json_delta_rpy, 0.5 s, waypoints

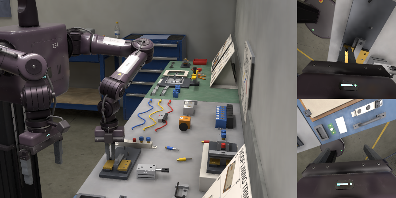R 384 -342 211, 0 0 -100, 0 -100 0, 110. L 340 66 49, 0 0 -100, 90 43 0, 8. Base. Camera 1018 -998 694, -41 86 -31, 90 43 -1

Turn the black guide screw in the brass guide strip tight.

{"right": {"position": {"x": 0.6, "y": -0.4, "z": -0.4}}, "left": {"position": {"x": -0.2, "y": 0.2, "z": 0.2}, "rotation": {"roll": -0.2, "pitch": 0.1, "yaw": -61.1}, "grip": 0.00}}
